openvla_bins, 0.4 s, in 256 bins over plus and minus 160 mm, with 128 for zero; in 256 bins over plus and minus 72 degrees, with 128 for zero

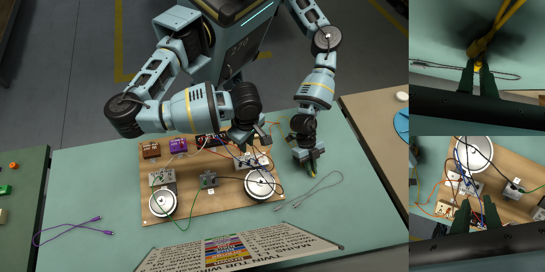R 134 30 753, 15 56 82, -71 64 -31, 23. L 427 142 939, 31 89 34, 91 -37 15, 11. Base. Camera 916, -5 -48 -88

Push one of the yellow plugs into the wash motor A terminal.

128 128 128 128 128 128 53 123 115 108 127 126 128 0 128 128 128
